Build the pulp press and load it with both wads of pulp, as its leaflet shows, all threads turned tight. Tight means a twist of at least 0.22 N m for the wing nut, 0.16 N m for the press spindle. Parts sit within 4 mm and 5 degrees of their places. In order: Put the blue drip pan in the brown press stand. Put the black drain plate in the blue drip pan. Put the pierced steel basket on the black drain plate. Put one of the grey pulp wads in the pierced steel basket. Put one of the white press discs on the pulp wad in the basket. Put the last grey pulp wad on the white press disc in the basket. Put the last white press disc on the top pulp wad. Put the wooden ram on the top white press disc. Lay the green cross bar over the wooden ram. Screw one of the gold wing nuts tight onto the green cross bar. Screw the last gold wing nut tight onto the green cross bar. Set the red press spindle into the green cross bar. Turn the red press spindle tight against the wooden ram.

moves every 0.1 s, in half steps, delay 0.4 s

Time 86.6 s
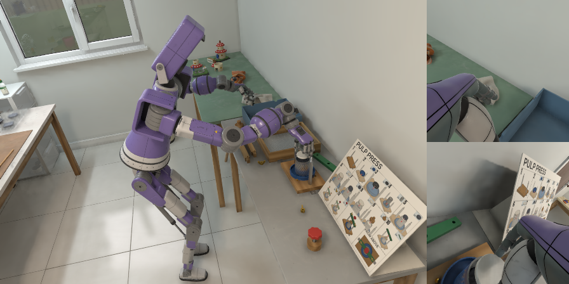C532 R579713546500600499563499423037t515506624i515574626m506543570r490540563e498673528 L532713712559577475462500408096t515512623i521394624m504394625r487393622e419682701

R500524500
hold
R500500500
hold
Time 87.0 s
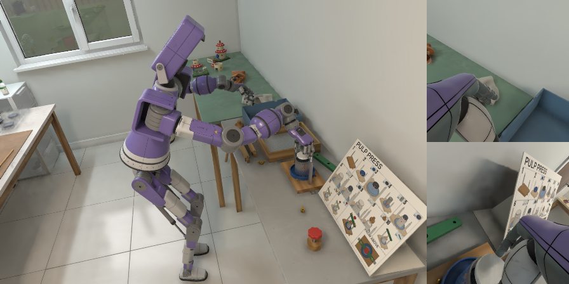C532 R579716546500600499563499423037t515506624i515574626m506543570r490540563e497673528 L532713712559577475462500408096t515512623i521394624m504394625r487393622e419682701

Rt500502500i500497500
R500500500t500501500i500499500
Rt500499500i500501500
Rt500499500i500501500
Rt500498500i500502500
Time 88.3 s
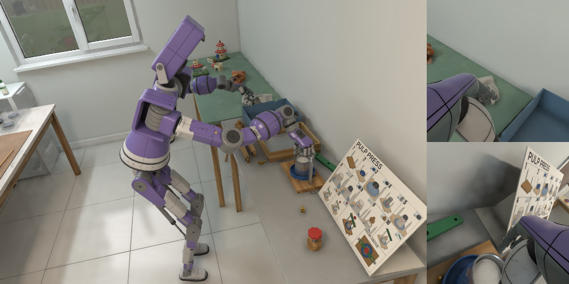C532 R579718546500600499563499423055t515497624i515590626m506543572r490540565e497674528 L532713712559577475462500408096t515512623i521394624m504394625r487393622e419682701

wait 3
R484476500502502496500t500498500i500502500e496500474
R464456500506504490500
R432464490510510482500
R406488482514516476500
R392502462518518472500
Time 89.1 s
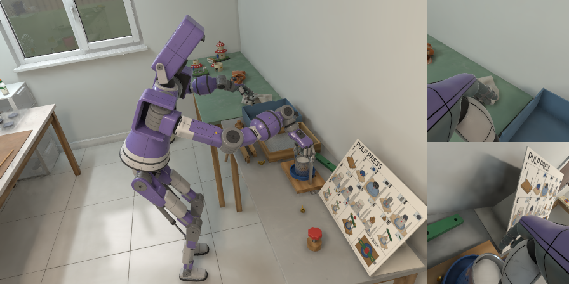C532 R579717546501600499563499423052t515501624i515592626m506543574r490540566e497674528 L532713712559577475462500408096t515512623i521394624m504394625r487393622e419682701

R388506434520520468500e402556388
R390508414520522466500e386540382
R388510404522522464500e368526382
R392508404522522466500e358508390
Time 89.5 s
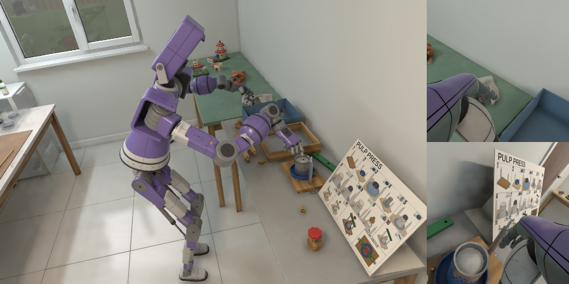C532 R564711545516598506557496418055t515499624i515594626m506543574r490540566e490681515 L532713712559577475462500408096t515512623i521394624m504394625r487393622e419682701

R394508406520522466500e354484396
R408506420516518470500e372464414
R430504442512514478500e404456436
R458502464508508486500e442464462
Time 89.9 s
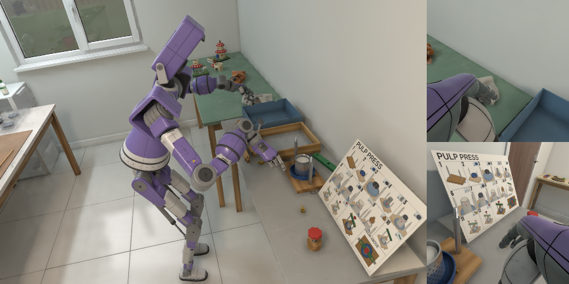C532 R542712528542589516543496410055t515499624i515594626m506543574r490540566e467691491 L532713712559577475462500408096t515512623i521394624m504394625r487393622e419682701

R482502484
hold
hold
hold
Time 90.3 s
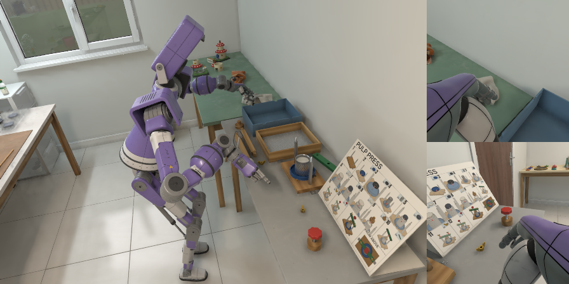C532 R526712513560577519531499405055t515499624i515594626m506543574r490540566e441685473 L532713712560576475462500408096t515512623i521394624m504394625r487393622e418682701

B501498501
B504494504
B509488509
R502502496 B515481515
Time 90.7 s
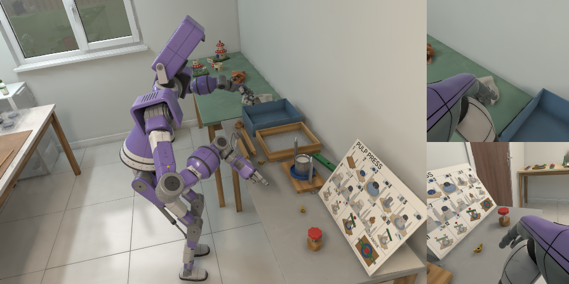C532 R525713512562576520531500405055t515499624i515594626m506543574r490540566e437682471 L532713712559577475462500408096t515512623i521394624m504394625r487393622e419682701

B519475519
B522471522
B525467525
B527465527
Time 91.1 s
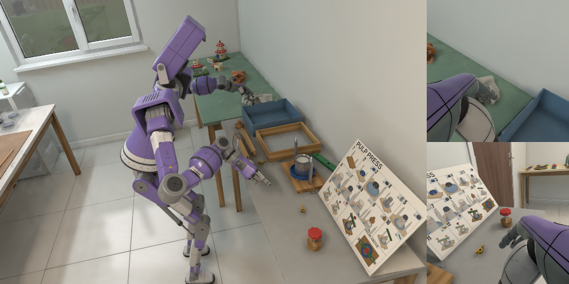C532 R528712511561576521533499405055t515499624i515594626m506543574r490540566e440683469 L532713711560576476464500407096t515512623i521394624m504394625r487393622e419682698

B527465527
B526465527
B525467525
B522471523
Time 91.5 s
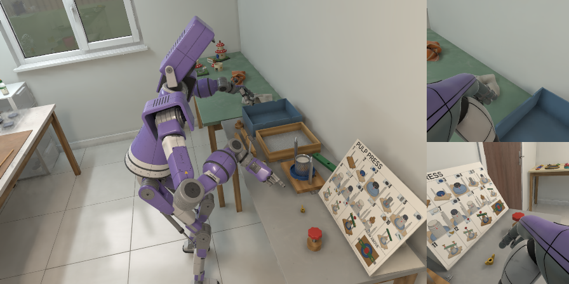C532 R542713506560576525539499408055t515499624i515594626m506543574r490540566e456682459 L533713705561576480470500405096t515512623i521394624m504394625r487393622e420682687

B519475519
B514481515
B510487510
hold
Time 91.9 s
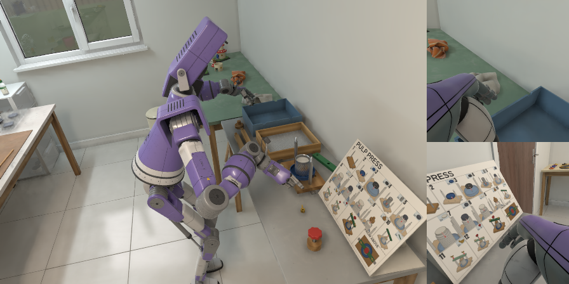C532 R559713501557576529546500411055t515499624i515594626m506543574r490540566e477682448 L534713699563577485477500403096t515512623i521394624m504394625r487393622e423682672

hold
hold
hold
hold
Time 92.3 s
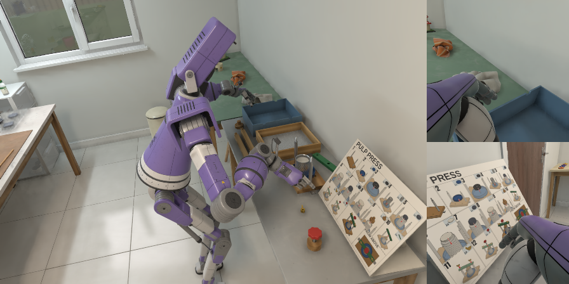C532 R568713499556577531549500413055t515499624i515594626m506543574r490540566e489682442 L535713696563577488481500402096t515512623i521394624m504394625r487393622e426682664

hold
Lm500503500
Li498500500m500520498r500513502
Li496500500m500547483r500540494
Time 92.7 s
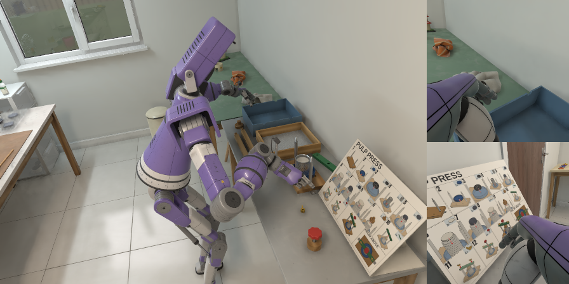C532 R567713499556576531549499413055t515499624i515594626m506543574r490540566e489682442 L535713697563577488481500402096t515512623i521394624m504394625r487393622e426682664

Li495500500m502556459r502561468
Lm502540454r503552450
Li498500500m502516467r503525452
hold
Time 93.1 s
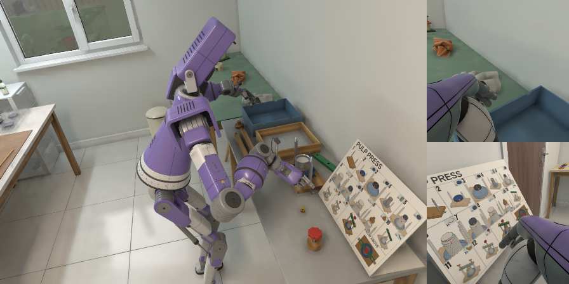C532 R567713499556576531549499413055t515499624i515594626m506543574r490540566e489682442 L535713697563577488481500402096t515512623i520394624m504407624r487401623e426682663

Lm500500496
Lt500499500i500501500
L482502496500512500500t500494501i500507501m500500499
L457502489498526500500t500488501i500511501
